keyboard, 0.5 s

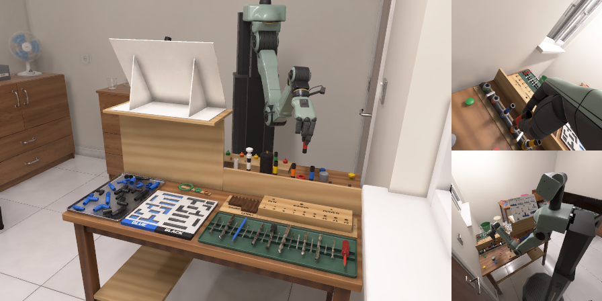R 322 435 1296, 0 100 1, 1 1 -100, 3, tips 19 41 148, 22 71 149, 8 54 76, -13 51 68. Base. Camera 642, 1 35 94, 100 -2 0

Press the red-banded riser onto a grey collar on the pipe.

> d78 f37 s70 x2
